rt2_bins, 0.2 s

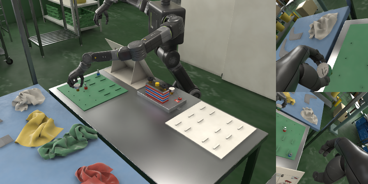R 400 -238 385, 0 0 -100, 98 17 0, 50, tips 15 14 124, 24 79 126, 7 79 126, -10 40 66, -21 39 59. L 662 174 125, 0 0 -100, -97 24 0, 34, tips 15 -23 124, 24 -71 125, 6 -72 125, -10 -42 56, -22 -42 51. Base. Camera 697 1696 968, -24 -82 -52, -96 29 -2

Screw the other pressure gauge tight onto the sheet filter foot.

0 128 128 128 128 128 128 122 128 128 128 128 128 128 128 128 128 128 128 128 128 128 128 128 128 128 128 128 128 205 128 128 128 128 128 128 128 128 128 128 128 128 128 128 128 127 128 135
